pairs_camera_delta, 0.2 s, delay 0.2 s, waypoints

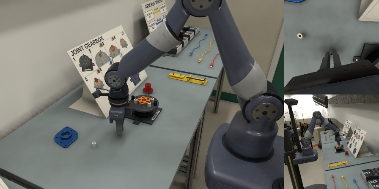R -81 131 882, -1 86 51, 8 -51 86, 13. Base. Camera 584, 0 -86 -51

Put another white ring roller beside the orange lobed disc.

position x=+4 y=-23 z=-4 rotation rx=+0.0 ry=+0.5 rz=-0.2 grip=-5 | base forward=+0 left=+0 turn_left=+0.0
